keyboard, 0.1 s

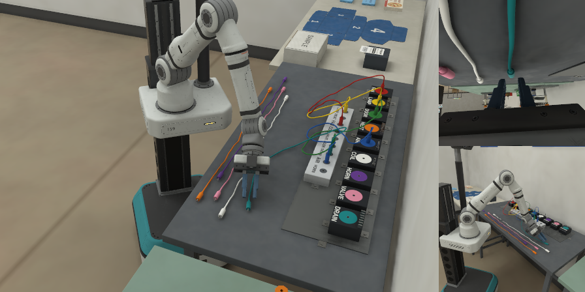R 95 959 1058, -9 59 -81, 99 0 -11, 21. Base. Camera 994, 0 59 81, 100 0 0

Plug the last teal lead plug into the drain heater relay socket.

> a1 f5 s3
